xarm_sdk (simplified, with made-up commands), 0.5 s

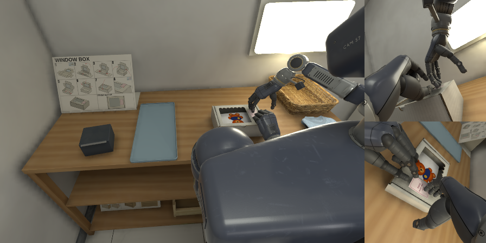R 539 -120 875, 5 -15 -99, 6 99 -14, 77, tips 15 1 125, 22 93 125, 3 93 125, -12 93 121, -27 93 108. L 469 -80 884, 92 3 -38, -37 -16 -91, 5, tips 16 -32 125, 15 -61 125, 7 -44 74, -10 -41 65, -22 -39 59. Base. Camera -138 299 1400, 76 -3 -65, -6 -100 -2
right.set_servo_cartesian([539.1, -120.3, 875.3, -171.8, 3.3, 177.0])
right.set_gripper_position(679)
right.move_thumb(14.8, 1.4, 124.9)
right.move_index(22.1, 93.4, 125.1)
right.move_middle(3.4, 92.8, 125.2)
right.move_ring(-12.1, 92.7, 121.4)
right.move_little(-27.5, 93.0, 107.8)
left.set_servo_cartesian([469.3, -79.7, 884.4, -112.6, -8.2, -84.9])
left.set_gripper_position(48)
left.move_thumb(15.5, -31.8, 124.8)
left.move_index(15.4, -61.0, 125.5)
left.move_middle(6.6, -43.6, 74.3)
left.move_ring(-9.9, -40.7, 65.4)
left.move_little(-21.6, -39.4, 59.4)
base.move(0.0, 0.0, 0.0)

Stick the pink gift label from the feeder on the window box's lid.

right.set_servo_cartesian([537.8, -121.6, 866.7, -170.0, 2.8, 177.5])
right.set_gripper_position(695)
right.move_thumb(14.9, 1.2, 124.9)
right.move_index(22.6, 97.9, 124.8)
right.move_middle(4.2, 92.3, 126.2)
right.move_ring(-12.1, 92.6, 121.4)
right.move_little(-27.9, 94.4, 107.1)
left.set_servo_cartesian([470.4, -79.5, 884.2, -112.6, -8.2, -84.9])
left.set_gripper_position(51)
left.move_thumb(15.3, -31.9, 124.8)
left.move_index(15.0, -60.9, 125.5)
left.move_middle(6.6, -43.6, 73.7)
left.move_ring(-9.9, -40.8, 65.3)
left.move_little(-20.8, -38.9, 59.5)
base.move(-0.2, -0.1, 0.0)
